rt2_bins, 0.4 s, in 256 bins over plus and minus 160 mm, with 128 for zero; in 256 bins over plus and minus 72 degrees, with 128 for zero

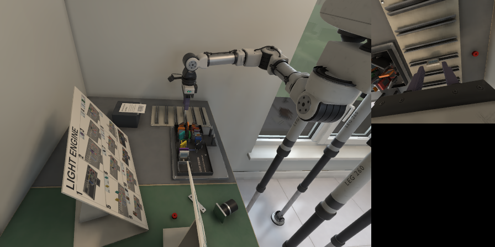R 613 -355 874, 0 0 -100, 0 -100 0, 44. Base. Camera 751 476 1389, -14 -79 -60, -99 10 10

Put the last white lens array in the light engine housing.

0 127 128 122 128 128 127 153 128 128 128
